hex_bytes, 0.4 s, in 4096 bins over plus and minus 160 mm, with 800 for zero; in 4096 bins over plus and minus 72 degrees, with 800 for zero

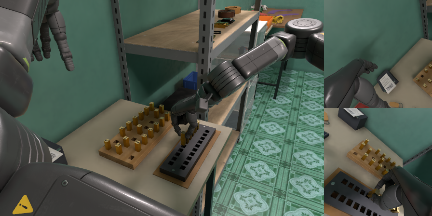R 46 432 565, -1 100 1, -85 -2 52, 2, tips 15 35 124, 16 58 125, 7 45 62, -10 43 56, -22 42 51. L -227 150 463, 0 100 0, 73 0 -68, 96, tips 15 12 123, 21 -106 124, 4 -106 125, -13 -107 122, -28 -104 102. Base. Camera 1283, -2 51 86, 100 5 0

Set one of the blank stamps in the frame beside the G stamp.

7F97FD87F800800800FFF800800800800800800800800800800800800800800800800800800800800800000800800800800800800800800800800800800800800800800800800
